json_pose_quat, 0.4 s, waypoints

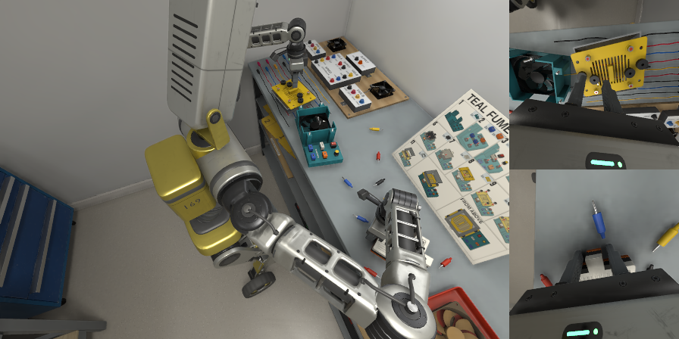R 383 -341 863, 0 0 -100, 92 39 0, 44. L 490 282 997, 0 1 -100, 46 89 0, 30. Base. Camera -1 -421 1640, 18 53 -83, 88 -47 -10
{"right": {"position": [0.383, -0.341, 0.863], "rotation": [0.002, -0.551, -0.834, 0.000], "gripper": 0.044}, "left": {"position": [0.490, 0.282, 0.997], "rotation": [0.001, -0.238, -0.971, -0.003], "gripper": 0.030}, "base": [0.000, 0.000, 0.000]}

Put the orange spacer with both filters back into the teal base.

{"right": {"position": [0.383, -0.341, 0.862], "rotation": [0.000, -0.551, -0.834, 0.000], "gripper": 0.004}}
